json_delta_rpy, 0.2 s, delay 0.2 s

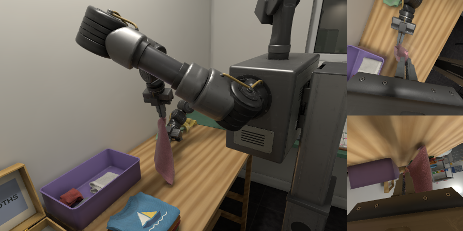R 498 84 102, -23 86 -45, -97 -25 2, 4. L 448 128 313, 10 -30 -95, -95 -33 0, 5. Base. Camera -161 784 662, 59 -71 -37, -78 -63 -4

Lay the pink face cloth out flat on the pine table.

{"right": {"position": {"x": -0.2, "y": 8.4, "z": -4.3}, "rotation": {"roll": 3.3, "pitch": 0.7, "yaw": 0.5}}, "left": {"position": {"x": 0.0, "y": -2.0, "z": -0.9}, "rotation": {"roll": -0.2, "pitch": -0.2, "yaw": 0.9}, "grip": 0.05}}
